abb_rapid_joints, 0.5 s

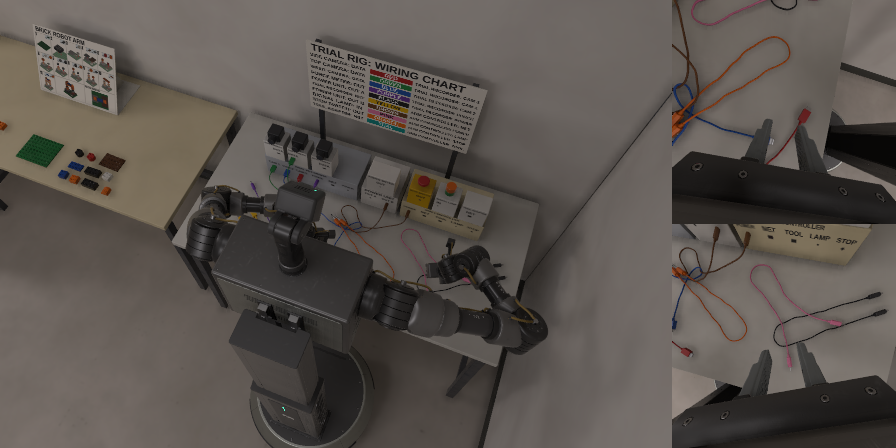R joints 30 65 -47 131 -71 -36 111, 390 -342 209, 34 16 -93, 42 -91 0, 36. L joints 39 28 -77 112 -57 -35 58, 342 33 116, 3 -50 -86, -100 -5 0, 33. Torso joints 927. Base. Camera -403 -300 1874, 44 18 -88, 36 -93 -1
T_ROB_R: MoveAbsJ [29.7,65.3,-47.4,131.3,-70.8,-36.0,111.1], vmax, fine, tool0;
T_ROB_R: g_MoveTo 35.8;
T_ROB_L: MoveAbsJ [39.4,28.4,-76.8,111.9,-57.0,-34.9,58.3], vmax, fine, tool0;
T_ROB_L: g_MoveTo 32.8;
Set_torso [926.9];
Set_base [0.0,0.0,0.0];

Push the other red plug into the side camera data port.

T_ROB_R: MoveAbsJ [29.9,65.2,-47.4,131.5,-71.0,-36.1,111.4], vmax, fine, tool0;
T_ROB_L: MoveAbsJ [37.9,20.5,-83.5,100.7,-53.8,-30.3,40.4], vmax, fine, tool0;
